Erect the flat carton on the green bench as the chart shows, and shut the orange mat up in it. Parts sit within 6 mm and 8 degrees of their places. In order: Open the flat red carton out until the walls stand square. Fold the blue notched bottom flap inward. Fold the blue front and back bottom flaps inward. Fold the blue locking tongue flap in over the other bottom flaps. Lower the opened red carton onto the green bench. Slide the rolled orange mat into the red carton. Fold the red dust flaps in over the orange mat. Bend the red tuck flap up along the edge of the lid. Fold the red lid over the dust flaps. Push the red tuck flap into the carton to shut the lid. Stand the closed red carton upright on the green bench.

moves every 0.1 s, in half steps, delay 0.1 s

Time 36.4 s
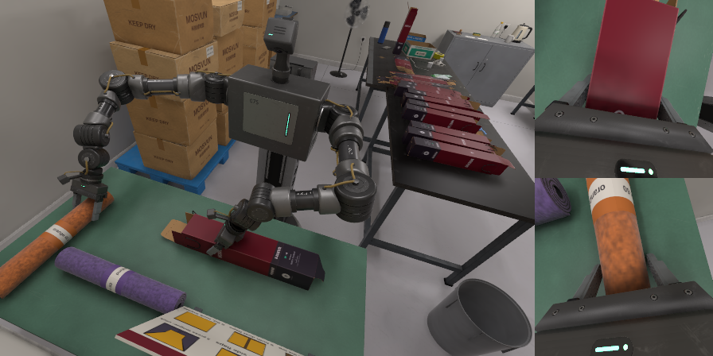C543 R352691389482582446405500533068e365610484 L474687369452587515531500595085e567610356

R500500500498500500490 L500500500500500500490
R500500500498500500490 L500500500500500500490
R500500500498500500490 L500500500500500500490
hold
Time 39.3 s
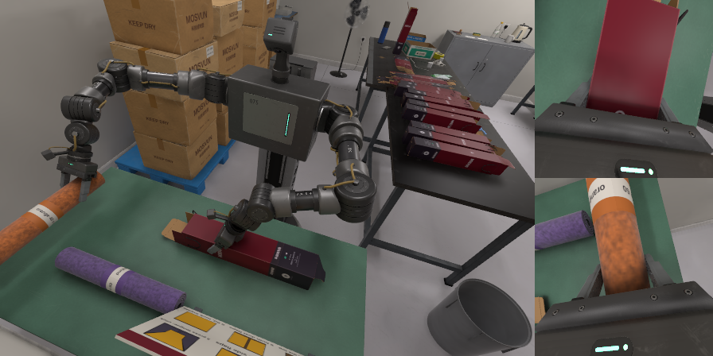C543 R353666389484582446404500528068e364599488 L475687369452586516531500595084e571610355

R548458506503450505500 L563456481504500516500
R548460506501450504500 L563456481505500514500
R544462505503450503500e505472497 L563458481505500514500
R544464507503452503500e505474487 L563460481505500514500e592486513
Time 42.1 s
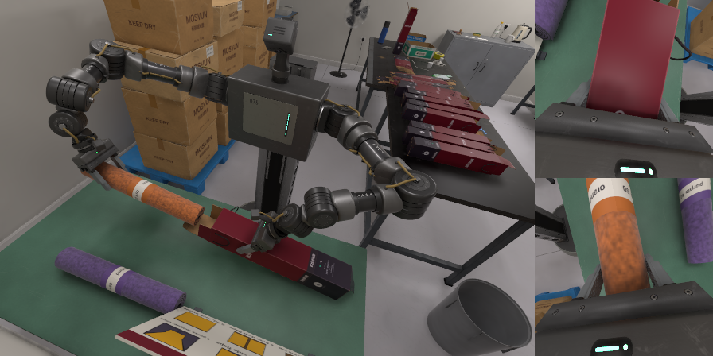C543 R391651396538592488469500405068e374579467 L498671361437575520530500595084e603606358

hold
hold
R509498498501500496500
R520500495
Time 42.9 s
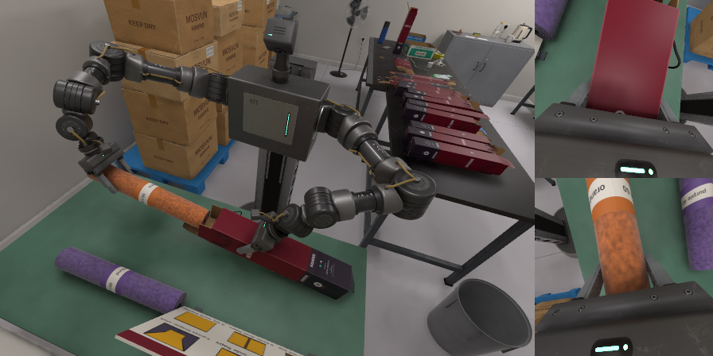C543 R402653392538592488469501405068e375580463 L498671361437575520530500595084e603606358

R589514473
R603516468
R611520468
R614520465
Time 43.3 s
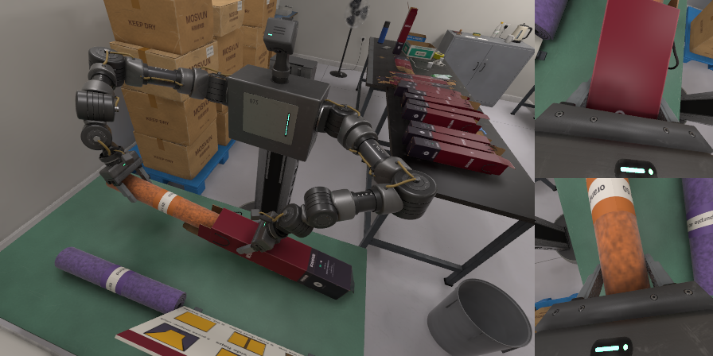C543 R418656387539591488469501405068e378583455 L498671361437575520530500595084e603606358

R614520465e540506434
R612520467e547508429
R611520468
R607522467
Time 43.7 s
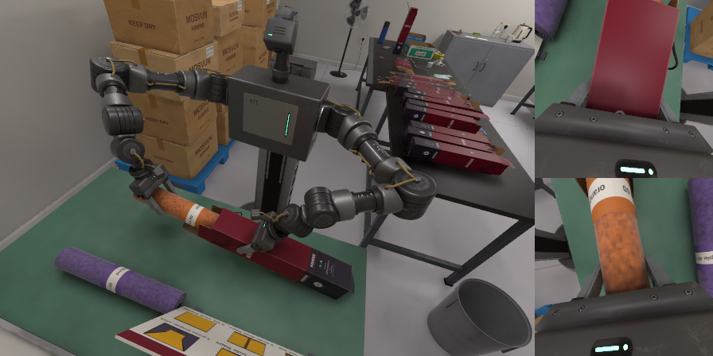C543 R443662379539592489469501405068e386585441 L498671361437575520530500595084e603606358

R601522468
R588522471
R558514482
R524504494
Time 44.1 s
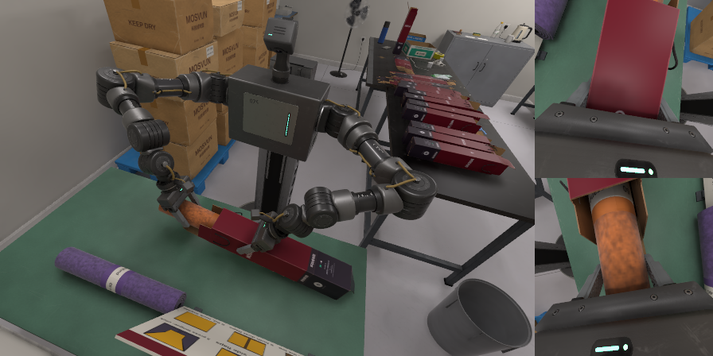C543 R459666374539591489469501405068e396588430 L498671361437575520530500595084e603606358

hold
hold
hold
hold
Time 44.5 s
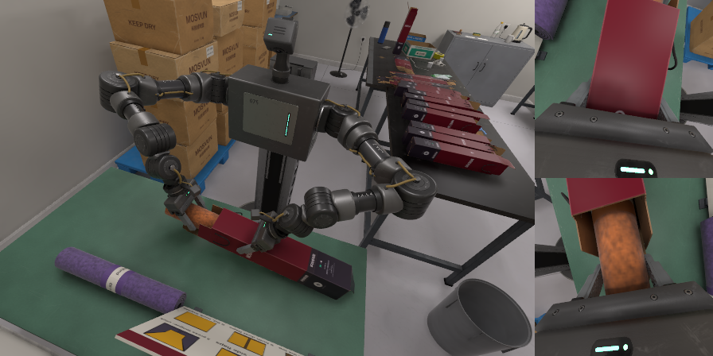C543 R460667373539591489470501405068e396588430 L498671361437575520530500595084e603606358

R502500500500500500516
hold
R500498500
hold
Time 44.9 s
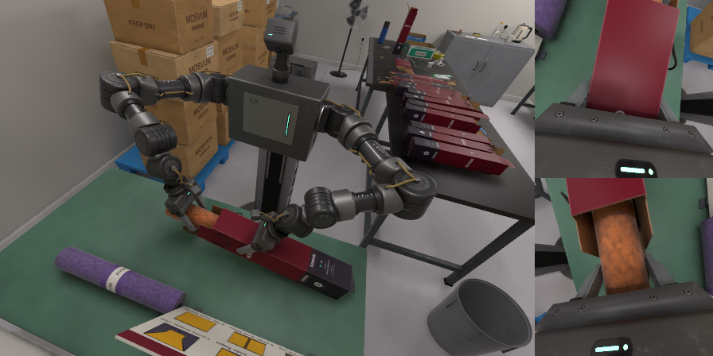C543 R461667373539592489470501405084e396588429 L499672361438576520530500595084e602606358

R493498504
R464484513
R428470523499500498500
R408464530495500488500
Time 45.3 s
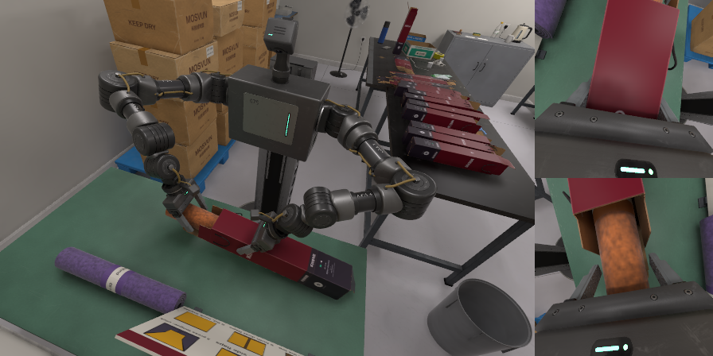C543 R456665374539591489470501405084e392587434 L499672361438576520530500595084e602606358

R405466534491500477500
R407470532488500466500
R415472528487500464460
R444482519489500468460
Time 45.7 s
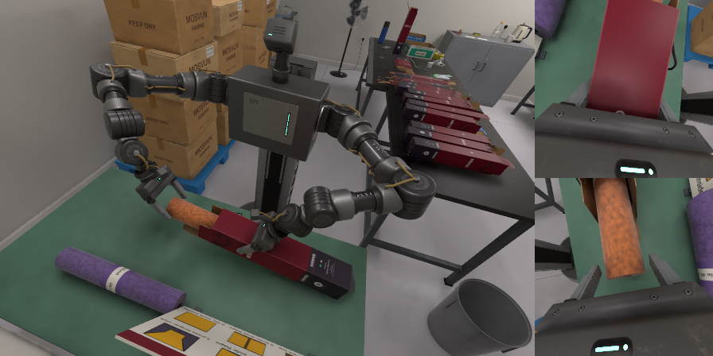C543 R436658381557580482470500405084e376592454 L498672361438576520530500595084e602606358

R477494509494500476460
R500500500495500480460
R507502498494500482467
R525506492492500482500
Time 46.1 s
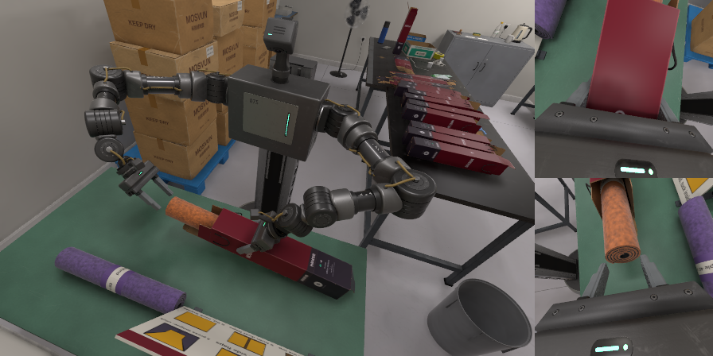C543 R433657382568570478470500405042e372598461 L499672361438576520530500595084e602606358

R549512486494500482500
R578516477494500482500e509534471
R596518471494500484500
R605520469494500484500
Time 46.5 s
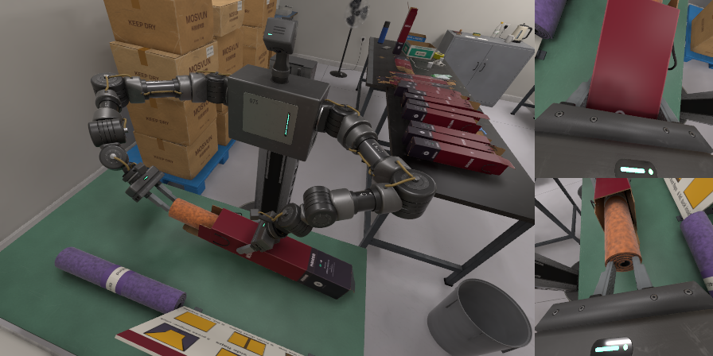C543 R444659379575561476470500405030e373605456 L498672361438576520530500595084e602606358

R603520468494500484500
R603520468494500482500
R601520470496500483500
R585516474497502487500
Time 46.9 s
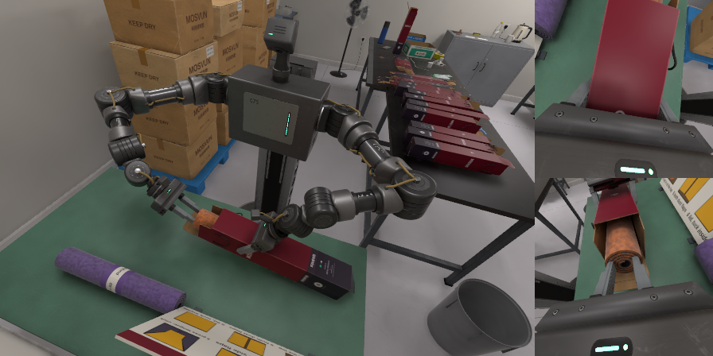C543 R464664372582551474470500405030e380615446 L498672361437575520530500595084e603606358

R569512478496502491500
R558510482496500493500
R545508487498500493500
R495488503497500495500
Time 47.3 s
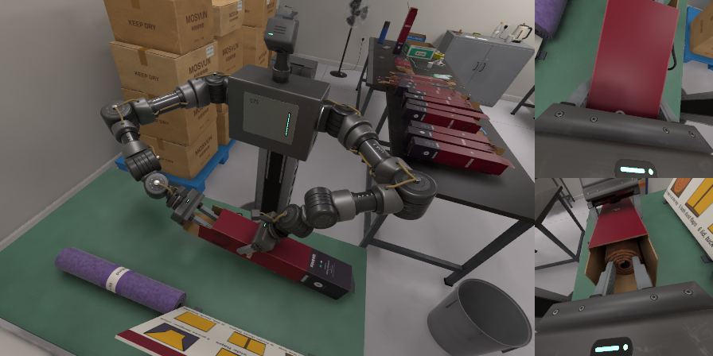C543 R478666368585545473470500405030e385621439 L498671361437575520530500595084e603606358

R441466520
R415442528
R425434526500500498540
R457452516500500498540
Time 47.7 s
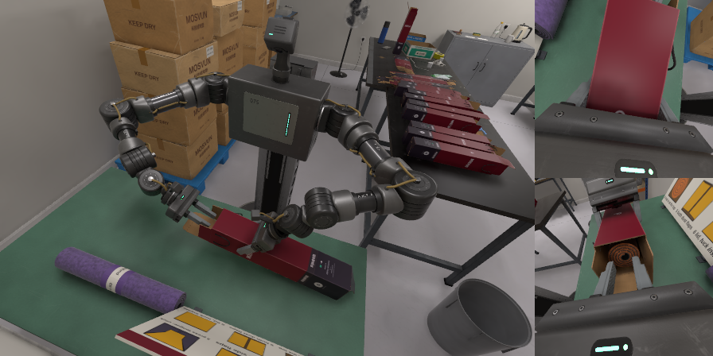C543 R466657371586543472469500405031e378616448 L498671361437575520531500595084e603606358

R486482507500500500540
R500498500500500500540
R500500500500500500540
R500498500500500500528
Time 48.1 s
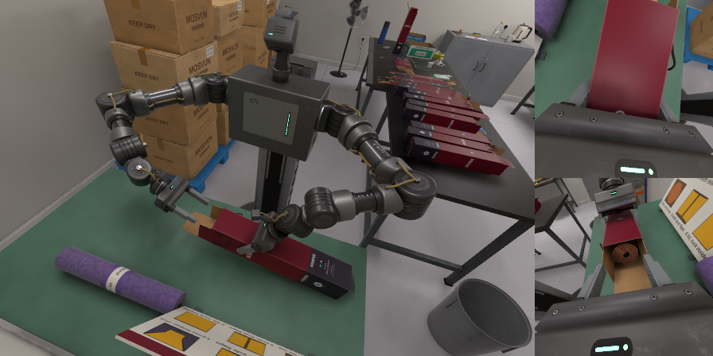C543 R464655372586543472469500405089e377615450 L498672361437575520530500595084e603606358

hold
hold
R504500499
R522502493e509494482
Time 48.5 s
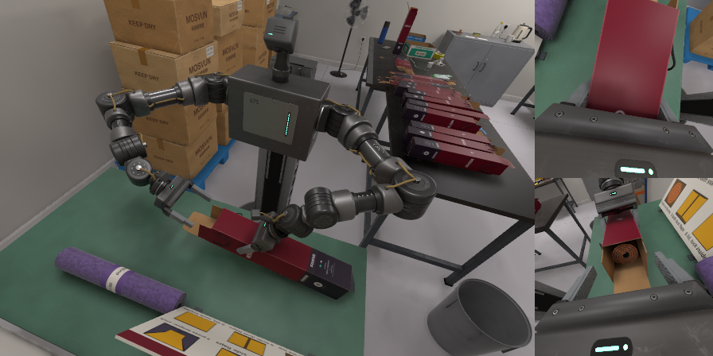C543 R464655372586543472469500405102e377614450 L498672361437575520530500595084e603606358

R540502489e517498475
R534502490
R516500496
hold
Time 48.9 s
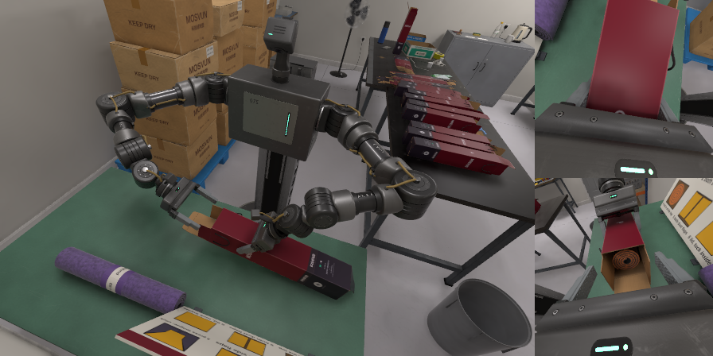C543 R470655370586544472469500405102e379614446 L499672361437575520530500595084e603606358

R499498504500500500460
R500498502500500500460
R500500500500500500460
R500500500500500500469
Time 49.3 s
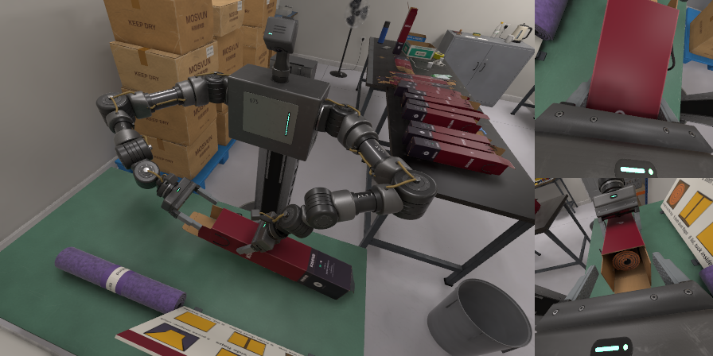C543 R470655370586544472469500405081e379614446 L498672361437575520530500595084e603606358

hold
hold
hold
hold
